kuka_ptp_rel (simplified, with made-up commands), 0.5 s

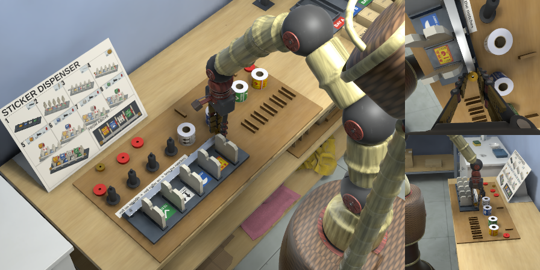R joints 12 14 36 95 0 35 99, 546 -109 73, 0 -1 -100, 94 -34 0, 25. Torso joints 249. Base. Camera -101 821 1492, 38 -49 -79, -80 -60 -1

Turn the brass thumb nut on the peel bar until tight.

PTP_REL {A1 0.22, A2 0.01, A3 0.03, A4 -0.07, A5 0.67, A6 0.13, A7 -32.37}
GRIP(40.4)
